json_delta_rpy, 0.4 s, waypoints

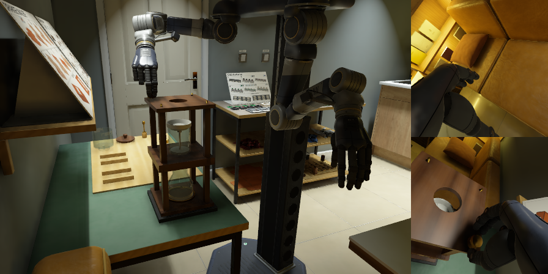R 496 -35 389, 0 0 -100, 40 92 0, 32, tips 15 23 124, 24 70 126, 6 71 125, -10 40 66, -22 39 59. L 223 481 238, 0 0 -100, -70 -72 0, 96, tips 15 12 123, 21 -106 124, 4 -106 125, -13 -107 122, -28 -104 102. Base. Camera 853 857 547, -51 -80 -32, -85 53 0

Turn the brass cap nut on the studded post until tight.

{"right": {"position": {"x": 1.3, "y": -1.5, "z": -3.5}, "rotation": {"roll": -0.2, "pitch": -0.1, "yaw": 43.0}, "thumb": {"thumb_x": -0.1, "thumb_y": 0.1, "thumb_z": 0.0}, "index": {"index_x": 0.0, "index_y": 0.1, "index_z": 0.0}, "middle": {"middle_x": 0.0, "middle_y": -0.2, "middle_z": 0.0}, "ring": {"ring_x": -0.1, "ring_y": 0.3, "ring_z": -0.7}, "little": {"little_x": 0.2, "little_y": 0.0, "little_z": 0.1}}, "left": {"position": {"x": -0.1, "y": 0.1, "z": -0.7}, "rotation": {"roll": -0.1, "pitch": 0.1, "yaw": 0.0}}, "base": {"forward": 0.1, "left": 0.1, "turn_left": 0.0}}
